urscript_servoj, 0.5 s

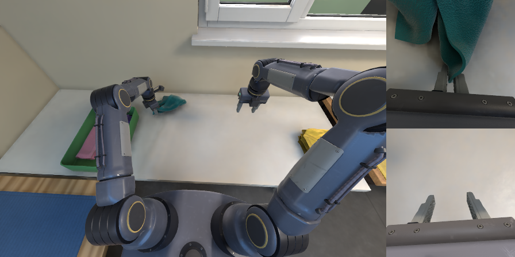R joints -8 29 -4 88 -21 60 12, 524 -219 212, 10 0 -100, 2 -100 0, 60. L joints 6 66 -7 50 -12 60 -56, 652 273 20, 3 -6 -100, -79 -61 2, 10. Torso joints 525. Base. Head 3 55. Camera 46 4 728, 57 3 -82, 5 -100 0
servoj([-0.1365, 0.4999, -0.0706, 1.5388, -0.3694, 1.0544, 0.2170]) # right
rq_move(117) # right
servoj([0.1072, 1.1583, -0.1146, 0.8673, -0.2047, 1.0549, -0.9738]) # left
rq_move(231) # left
set_torso([0.525])
set_base([0.000, 0.000, 0.0000])
set_head([0.0509, 0.9605])

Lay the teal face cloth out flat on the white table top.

servoj([-0.1276, 0.4543, -0.0411, 1.6241, -0.3965, 0.9475, 0.1244]) # right
servoj([0.0782, 1.1297, -0.0974, 0.7437, -0.1807, 1.3306, -0.9700]) # left
rq_move(242) # left
set_base([0.000, 0.000, -0.0002])
